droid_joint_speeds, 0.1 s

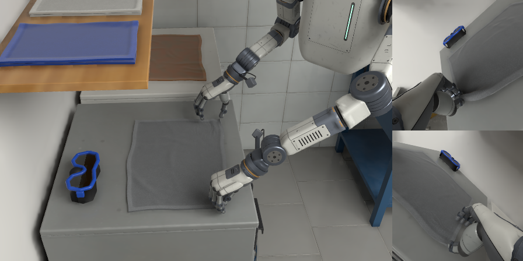R joints -41 13 4 128 -18 -57 50, 265 -285 39, 6 -4 -100, 81 -58 7, 51, tips 15 14 124, 21 80 125, 4 80 125, -12 80 122, -28 82 109. L joints 65 11 -110 52 -102 15 -173, 534 -17 17, 5 -4 -100, -70 71 -7, 0, tips 18 -41 123, 22 -56 127, 4 -48 124, -12 -47 122, -28 -49 109. Torso joints 719. Camera 1206 497 891, -59 -54 -60, -67 74 0

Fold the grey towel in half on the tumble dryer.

[-0.03, -0.05, -0.10, -0.18, -0.24, 0.18, 0.21, 0.47, 0.000, 0.000, 0.000, 0.000, 0.000, 0.000, 0.000, 0.000, 0.000, 0.000, 0.000, 0.000, 0.000, 0.000, 0.000, 0.00, -0.01, 0.00, -0.02, 0.04, 0.00, -0.04, 1.00, 0.000, 0.000, 0.000, 0.000, 0.000, 0.000, 0.000, 0.000, 0.000, 0.000, 0.000, 0.000, 0.000, 0.000, 0.000, 0.000]
